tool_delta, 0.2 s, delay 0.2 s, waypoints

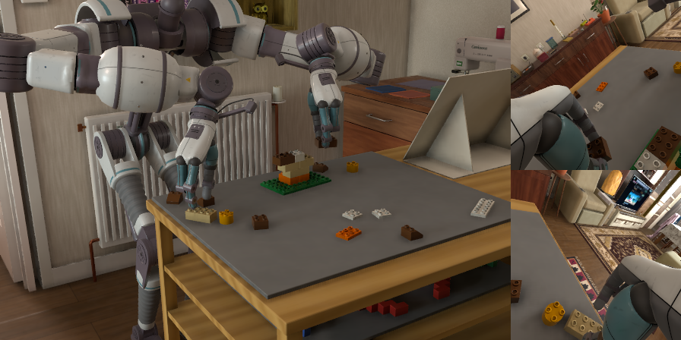R -135 483 1261, 0 100 0, -43 0 -90, 23, tips 21 28 153, 23 88 154, 9 55 92. L 159 410 1457, 0 100 -1, -24 1 97, 13, tips 21 -34 153, 23 -79 154, 9 -54 81. Base. Camera 546, -1 32 95, 100 2 0

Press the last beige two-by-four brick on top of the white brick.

R501499501500500500499t499502500i499498500m500500500 L529549509500499459487t503476493i504522493m500499498 B500500500
